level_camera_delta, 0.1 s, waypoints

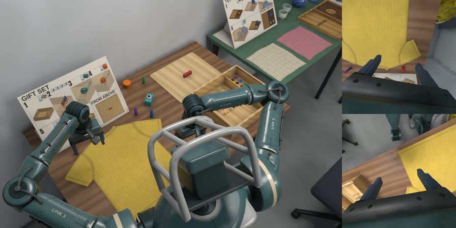R 79 964 676, 0 100 0, -88 0 -48, 95. L -308 979 662, -1 100 2, -88 0 -47, 93. Base. Camera 1172, 0 76 64, 100 -1 0

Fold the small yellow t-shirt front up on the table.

R448507455500505500495 L486521494498504499495 B500500500
